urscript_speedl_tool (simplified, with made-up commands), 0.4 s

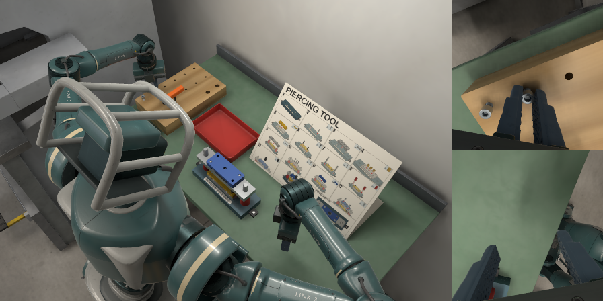R 143 1008 473, 1 100 0, -31 0 -95, 66. L -301 1090 1114, 0 100 0, 99 0 13, 13. Base. Camera 1160, -2 80 60, 100 2 0

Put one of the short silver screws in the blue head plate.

right: speedl(in_tool([0.000, 0.000, 0.000, 0.00, 0.00, 0.00]), a=5)
right: rq_move(102)
left: speedl(in_tool([0.000, 0.000, -0.022, 0.00, 0.00, 0.00]), a=5)
left: rq_move(255)
set_base([0.000, 0.000, 0.000])
